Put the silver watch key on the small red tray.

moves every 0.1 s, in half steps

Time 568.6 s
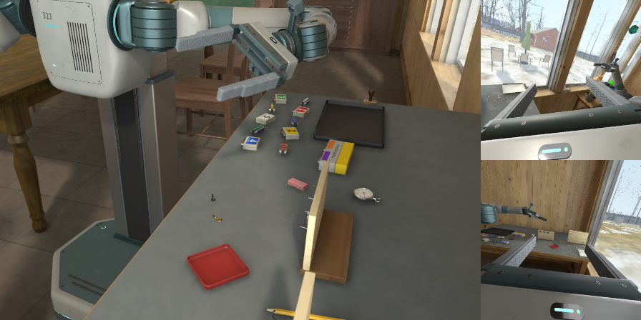C527 R339546430596507473473500404128e274602507 L482552434420507441443458571128e550554557

R499498504 L499498504
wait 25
L503500496502496498460
L510504489504490499460
L520510477509478495460
L529516468513468494460
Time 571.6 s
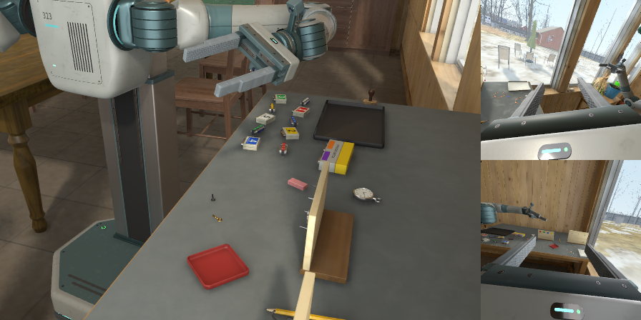C527 R339546430596507473473500404128e274602507 L484554431425510435438457565071e550551558

L537522459517462493460
L539526456517458493469
L544528454519456493500
L545528457519454493500
L547530457520454491500
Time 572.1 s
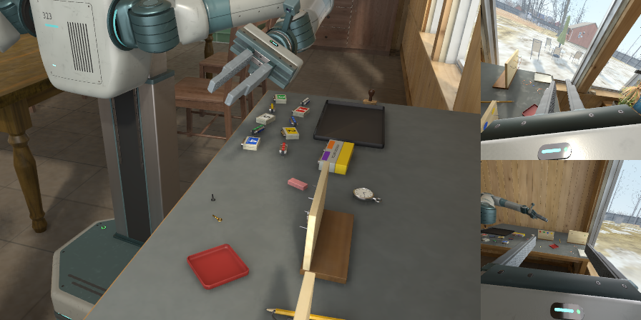C527 R339546430596507473473500404128e274602507 L493560421449524418419453536025e548532558

L545530459520454491500
L547532461520456491500
L546534463519456493500
L548534465519454493500
L547536469520454491500
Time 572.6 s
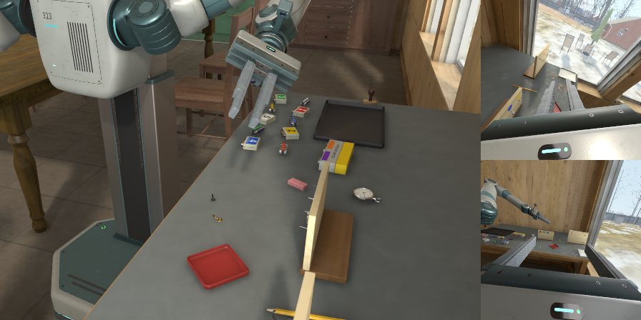C527 R339546430596507473473500404128e274602507 L503567412479540411410456501025e543505546

L547538471520454491500
L547540475518456491500
L548542477518456491500
L547544483520456491500
L545548487520454491500e457450374
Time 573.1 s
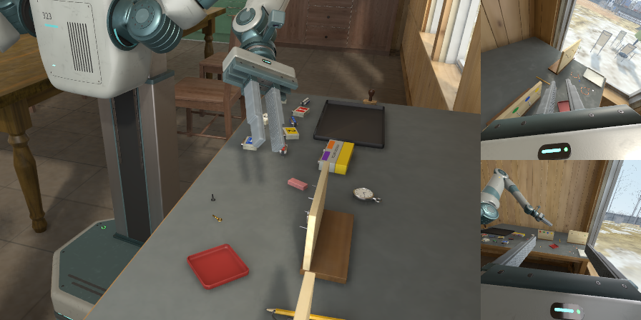C527 R339546430596507473473500404128e274602507 L513577406511553416413464466025e534485523

L542550492520454491500e459464374
L539552498520454491500e461476374
L538554504519456493500e459484374
L533556509519456493500e459494376
L530556515520456491500e461504378
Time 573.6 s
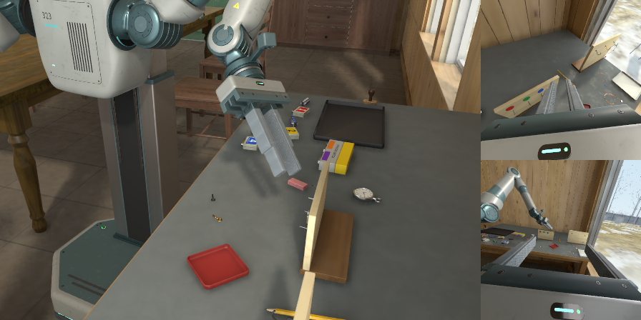C527 R339546430596507473473500404128e274602507 L521588405540563433428476435025e525479497

L523556520520454491500
L521556524520454491500
L516556527520456491500
L514556529519456493500
L510554528519458493500
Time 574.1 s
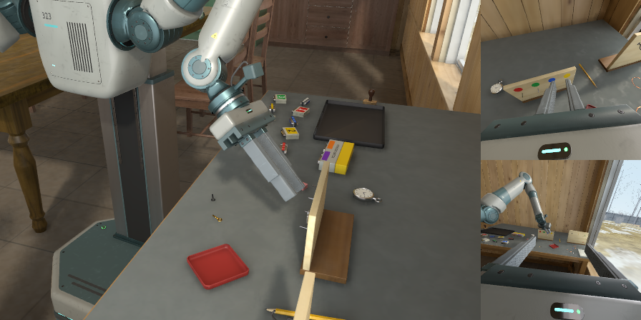C527 R339546430596507473473500404128e274602507 L526601410562567460453491412025e518484474

L508550526517460493500
L505540521515468494500
L501528516511478496500
L500514512506488499500
L499504508502494500500
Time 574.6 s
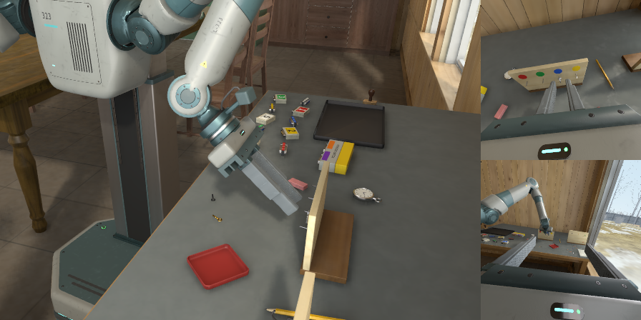C527 R339546430596507473473500404128e274602507 L526608413570568478470500405025e514491460

hold
hold
hold
hold
hold
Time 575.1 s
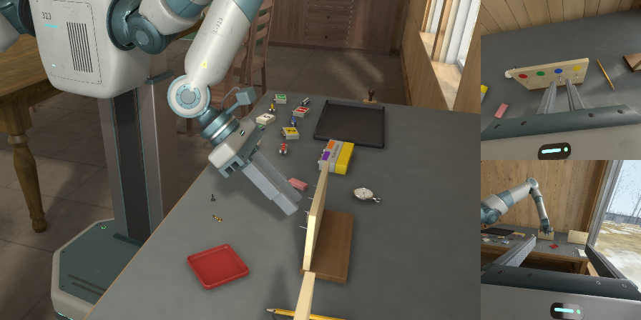C527 R339546430596507473473500404128e274602507 L526609413570568479471500404025e513491460

L499494504
hold
L499494504
hold
hold
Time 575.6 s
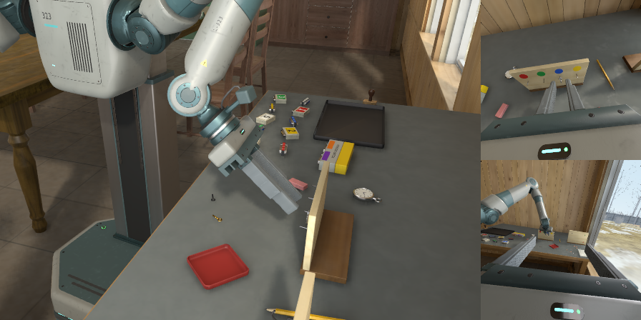C527 R339546430596507473473500404128e274602507 L526608414570568479471500404025e513491461

hold
hold
hold
hold
hold
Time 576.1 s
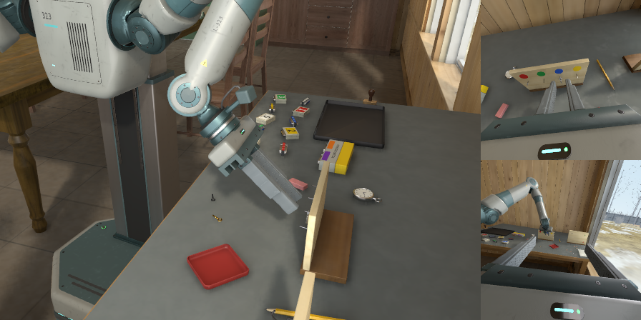C527 R339546430596507473473500404128e274602507 L526608414570568479471500404025e513491461

hold
hold
hold
hold
hold
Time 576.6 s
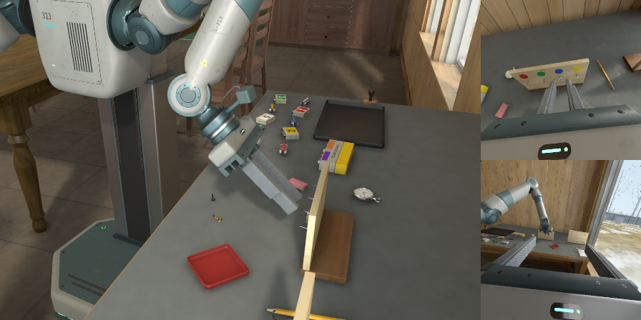C527 R339546430596507473473500404128e274602507 L526608414570568479471500404025e513491461

hold
hold
hold
hold
hold
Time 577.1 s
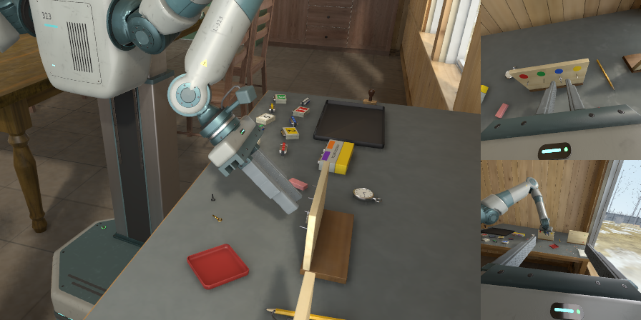C527 R339546430596507473473500404128e274602507 L526608414570568479471500404025e513491461

hold
hold
hold
hold
hold
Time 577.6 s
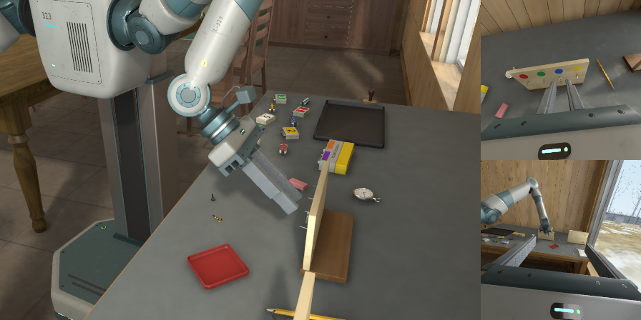C527 R339546430596507473473500404128e274602507 L526608414570568479471500404025e513491461

L506504501
L512510498
L521518497
R500498502 L525522496
L521520497
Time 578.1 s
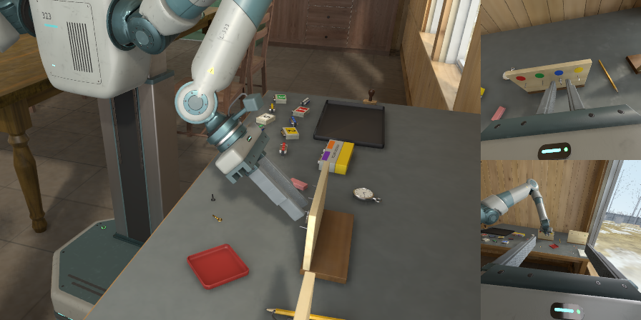C527 R339546430596507473473500404128e274602507 L530611413570568479471500404025e515493460

L514514498
hold
hold
L502498502
hold
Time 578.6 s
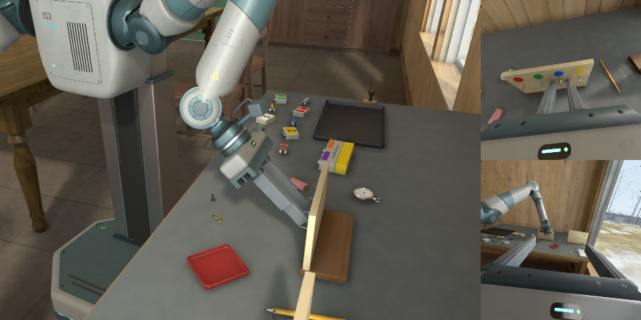C527 R339546430596507473473500404128e274602507 L532613412570568479471500404025e516495460

L500498502
hold
hold
hold
hold
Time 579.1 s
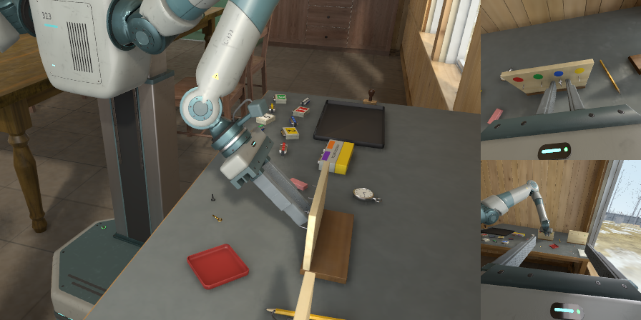C527 R339546430596507473473500404128e274602507 L531613412570568479471500404025e516495460

L497498504
hold
hold
hold
hold
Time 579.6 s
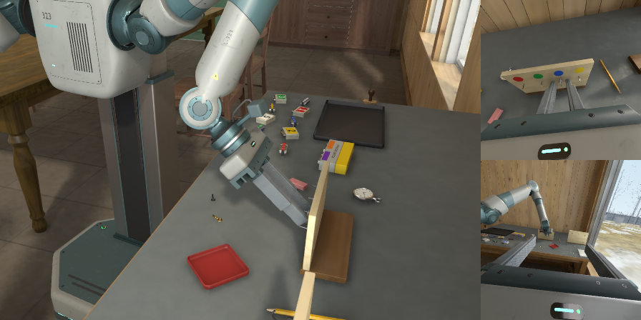C527 R339546430596507473473500404128e274602507 L531613412570568479471500404025e516495459

hold
hold
hold
hold
hold
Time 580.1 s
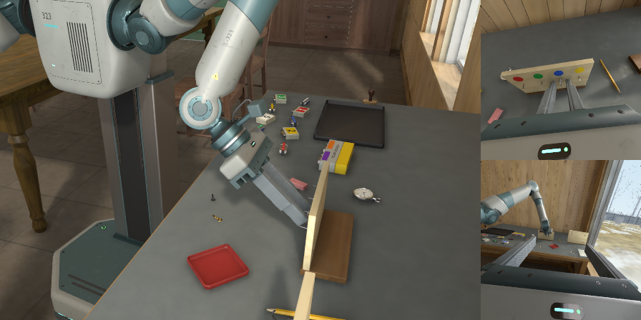C527 R339546430596507473473500404128e274602507 L531613412570568479471500404025e516495459

L500496502498500500483
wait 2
L499498504500500500497
hold
L497498504
L495496503
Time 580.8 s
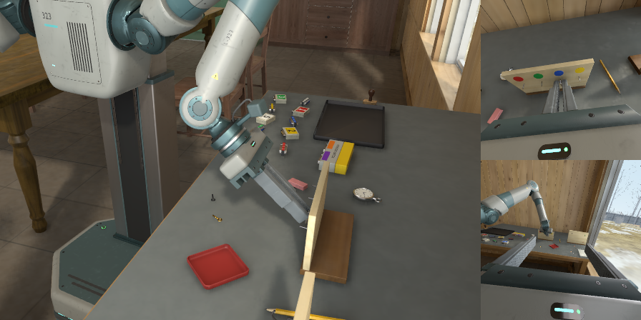C527 R339546430596507473473500404128e274602507 L531613412570568479471500404009e516495460

L489494506
L478492509
L454492509
L426492504
L402496491502500502500e452508448
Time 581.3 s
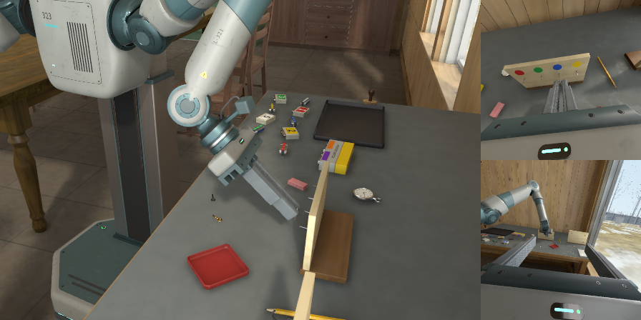C527 R339545430596507473473500404128e274602507 L524612413570568478471500404009e514495457

L385502470501500504500e434512433
L379512448501500506500e421516423
L379520436501500506500
L393524436501502506500
L410526443501502506500e450542443
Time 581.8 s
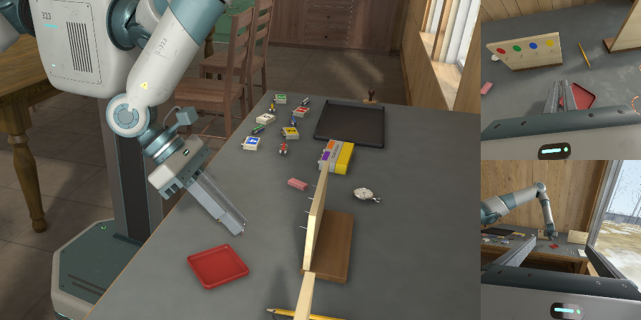C527 R339546430596507473473500404128e274601507 L500615403568570479471500404009e498498442

L436522459e478544462
L461516478
L479508491
L490502496500500502500
L496498499
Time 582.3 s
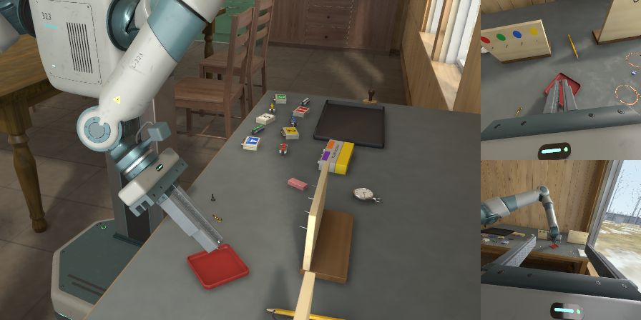C527 R339545430596507473473500404128e274602507 L491619397567571479471500404009e494504437

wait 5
L500496502
hold
hold
hold
L500502502503500509500
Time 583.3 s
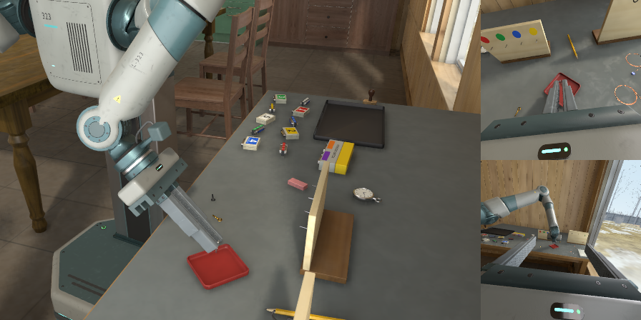C527 R339546430596507473473500404128e274602507 L491619397566572480471500404009e494504437

L500506502505500517500
L499512504507500530500
L499516504510500538500
L497520504513500545500
L496520501515500547500
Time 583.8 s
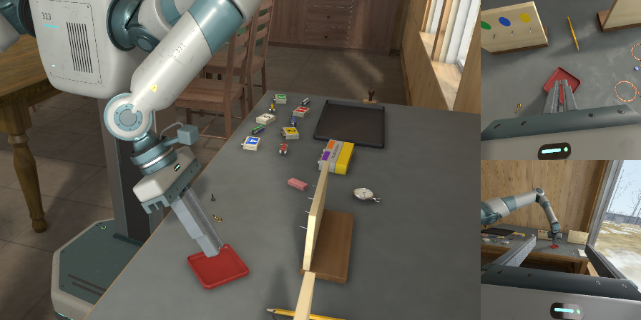C527 R339545430596507473473500404128e274602507 L491622397547587486471500404009e509507445

L495520503515500549500
L496520501513500545500
L504520501507500532500
L510518500503500517500
L512516500
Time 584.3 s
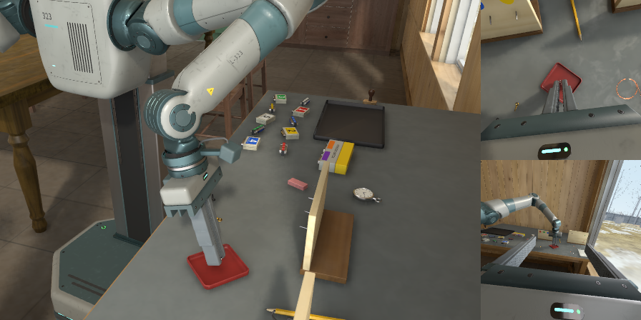C527 R339545430596507473473500404128e274602507 L492627397524597493471500404009e525517455

L510512500
hold
L504504501500500500507
hold
hold
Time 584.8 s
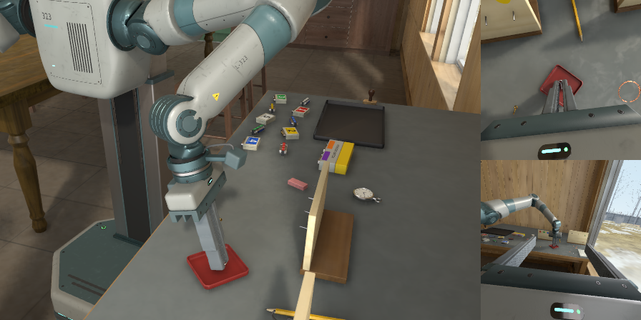C527 R339546430596507473473500404128e274602507 L493628397523597493471500404009e526519456

L499496504
hold
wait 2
L500496502500500500517
hold
hold
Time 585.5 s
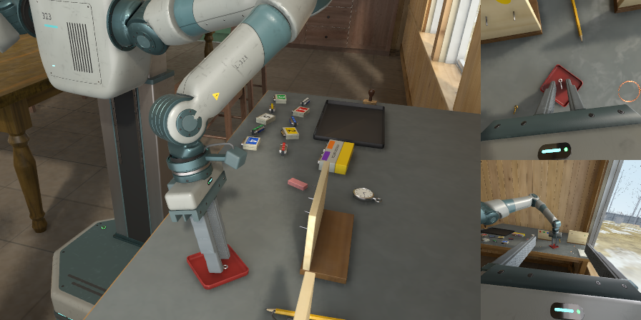C527 R339546430596507473473500404128e274602507 L493628397523597493471500404026e527519456

hold
L500490502
L500476502499500496500
L502456502496500487500
L504436503492500472500
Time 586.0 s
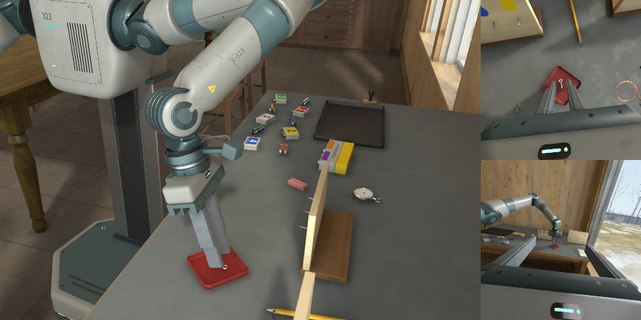C527 R339546430596507473473500404128e274602507 L493624397527596492471500404026e526517456

L504422501488500462500
L502414502487500455500
L500412502485500453500
L497412504485500453500
L495422503487500457500
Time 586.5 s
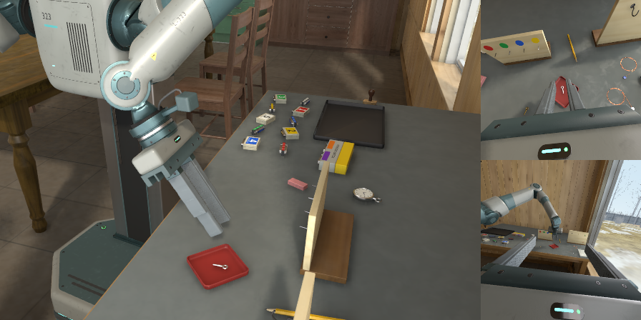C527 R339546430596507473473500404128e274602507 L494606396556581482470500404026e510500450

L495438503491500466500
L495458503494500477500
hold
L500488502
L502494502
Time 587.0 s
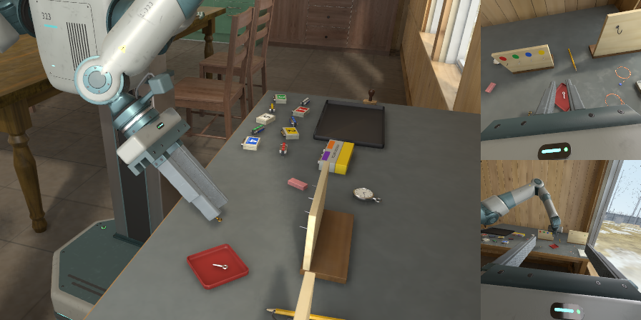C527 R339546430596507473473500404128e274602507 L493600397566572479470500404026e499493447

hold
hold
hold
hold
hold
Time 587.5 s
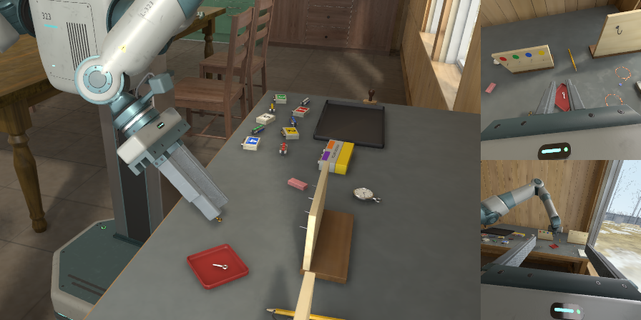C527 R339546430596507473473500404128e274602507 L493600397566572479470500404026e499493447

hold
hold
hold
hold
hold
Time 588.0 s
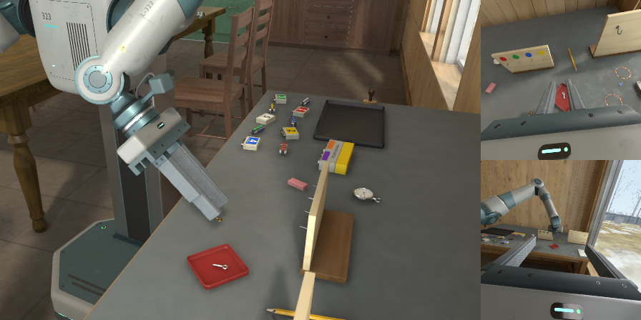C527 R339546430596507473473500404128e274602507 L493600397566572479470500404026e499493447

done
